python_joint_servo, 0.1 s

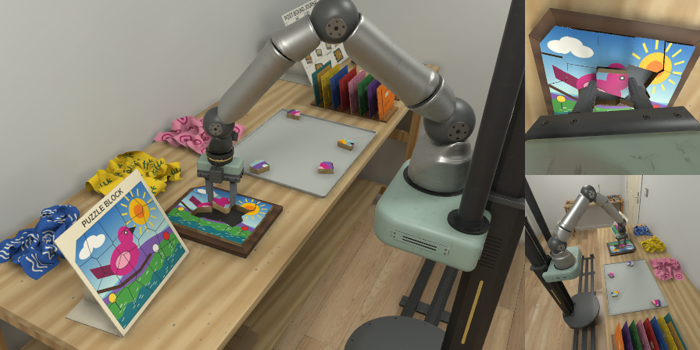R joints -35 45 -9 97 9 39 95, 521 258 852, 0 0 -100, -96 -28 0, 49. Torso joints 541. Base. Camera -132 1209 1651, 41 -74 -53, -87 -49 1
arm.servo_j([-0.602, 0.784, -0.149, 1.697, 0.163, 0.674, 1.655])
arm.gripper.move(0.049)
torso.move(0.541)
base.move(0.000, 0.000, 0.000)

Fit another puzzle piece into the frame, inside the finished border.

arm.servo_j([-0.602, 0.791, -0.148, 1.698, 0.165, 0.666, 1.654])
arm.gripper.move(0.046)
